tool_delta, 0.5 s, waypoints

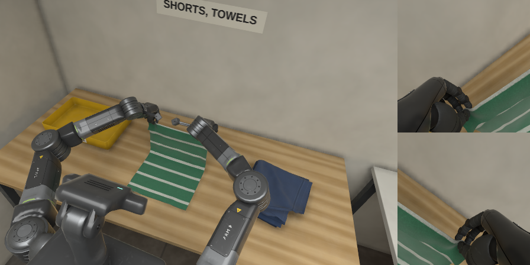R 80 787 799, 6 99 16, 32 -17 93, 0, tips 16 48 121, 26 59 125, 4 59 125, -13 53 122, -27 55 109. L -149 788 878, 6 98 16, -33 17 -93, 0, tips 16 -47 121, 25 -59 126, 4 -57 125, -12 -52 122, -28 -54 109. Base. Camera 1010, 5 69 72, 100 -8 0

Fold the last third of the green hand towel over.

R500529539504501501500t504527484i494480491m500489495r500500500l500500500 L499471540495500499500t505473483i495521491m501511495r500501500l500500500 B500500500
